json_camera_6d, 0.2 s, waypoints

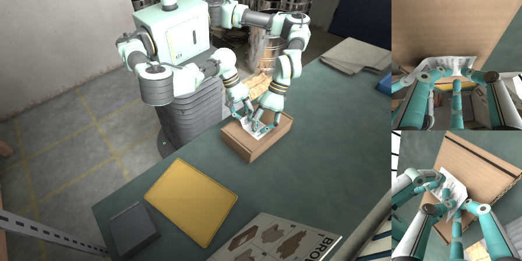R 205 -51 810, 46 79 40, -46 -17 87, 0, tips 0 -9 146, 7 4 145, -6 4 145. L 239 -9 781, -26 84 48, 90 39 -19, 19, tips 0 17 146, 14 -10 145, -16 -9 146. Base. Camera 1503, -10 -61 -78
{"right": {"position": [0.205, -0.051, 0.810], "rotation": [-0.758, 0.585, -0.289, -0.462, -0.169, 0.871], "gripper": 0.000, "thumb": [0.000, -0.009, 0.146], "index": [0.007, 0.004, 0.145], "middle": [-0.006, 0.004, 0.145]}, "left": {"position": [0.239, -0.009, 0.781], "rotation": [0.342, -0.379, 0.860, 0.902, 0.389, -0.187], "gripper": 0.019, "thumb": [0.000, 0.017, 0.146], "index": [0.014, -0.010, 0.145], "middle": [-0.016, -0.009, 0.146]}, "base": [0.000, 0.000, 0.000]}

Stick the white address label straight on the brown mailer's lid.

{"right": {"position": [0.205, -0.049, 0.812], "rotation": [-0.758, 0.585, -0.289, -0.463, -0.169, 0.870], "gripper": 0.004, "thumb": [0.000, -0.012, 0.146], "index": [0.009, 0.005, 0.145], "middle": [-0.008, 0.005, 0.145]}, "left": {"position": [0.238, -0.006, 0.787], "rotation": [0.341, -0.387, 0.857, 0.902, 0.392, -0.181], "gripper": 0.023, "thumb": [0.000, 0.019, 0.146], "index": [0.018, -0.010, 0.147], "middle": [-0.017, -0.009, 0.146]}, "base": [0.000, 0.000, 0.000]}
